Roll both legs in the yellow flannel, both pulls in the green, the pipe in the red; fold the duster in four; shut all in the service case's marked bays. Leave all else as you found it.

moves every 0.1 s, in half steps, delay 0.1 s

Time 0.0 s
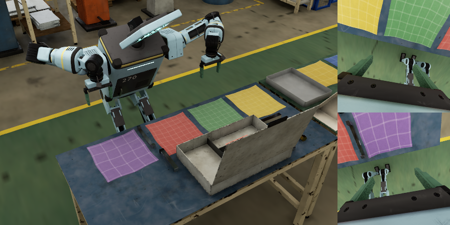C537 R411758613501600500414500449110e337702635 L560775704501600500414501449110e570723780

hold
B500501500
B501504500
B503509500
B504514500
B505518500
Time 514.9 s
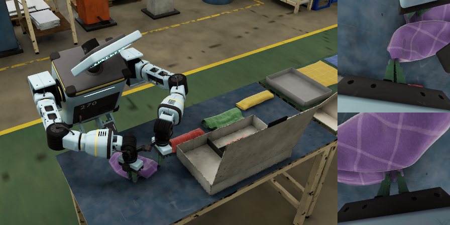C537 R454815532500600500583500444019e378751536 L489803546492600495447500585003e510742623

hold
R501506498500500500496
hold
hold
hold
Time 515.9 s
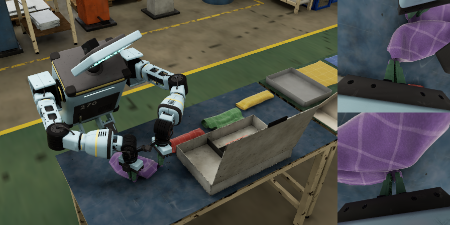C537 R455815532500600500583500444011e378751536 L489803546492600495447500585003e510742623

hold
R501504498500500500503
hold
R500506500500500500497
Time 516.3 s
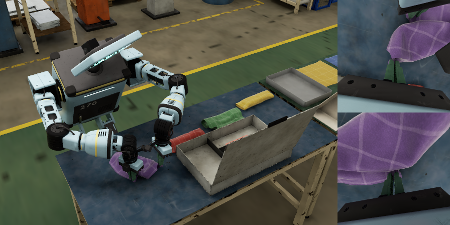C537 R455815532500600500583500444008e378751536 L489803546492600495447500585003e510742623

hold
R498504499499500502504
hold
R500504500500500500495
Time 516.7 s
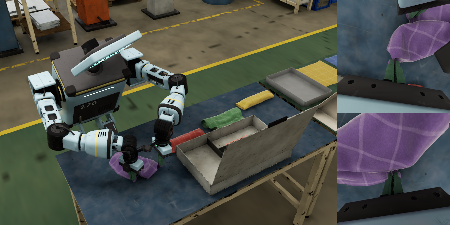C537 R455815532500600500583500444004e379751536 L489803546492600495447500585003e510742623

hold
hold
hold
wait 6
R497498497500504500500
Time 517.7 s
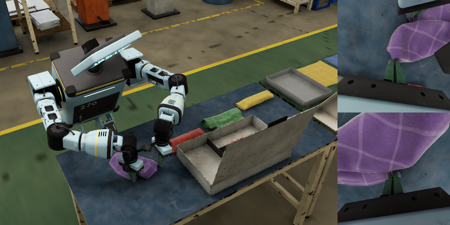C537 R455815532500600500583500444002e378751536 L489803546492600495447500585003e510742623

R492488492500510500500
R489474486500516500500
R488464482500520500500
R487462479500522500500
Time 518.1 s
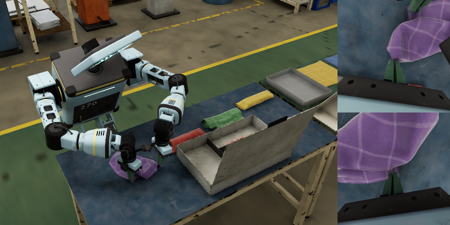C537 R453812530500600500578500437002e377750535 L489803546492599495447500585003e510742623

R487464481499522502500
R489470484500516500500
R493480490500510500500
R496490494500506500500
